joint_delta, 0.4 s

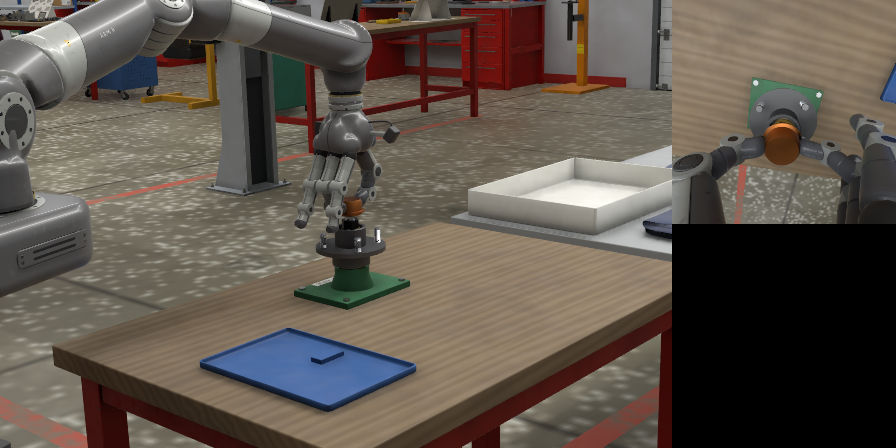R joints -8 70 -40 47 14 86 139, 802 -88 154, 0 0 -100, -100 10 0, 37, tips 0 -33 157, 30 94 176, 0 27 160, -30 102 174. Torso joints 882. Base. Camera -849 -1024 599, 84 49 -24, 50 -87 -4

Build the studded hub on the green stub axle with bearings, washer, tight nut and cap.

R498502501505504491502485t500512495i500500500m500479491r500506496
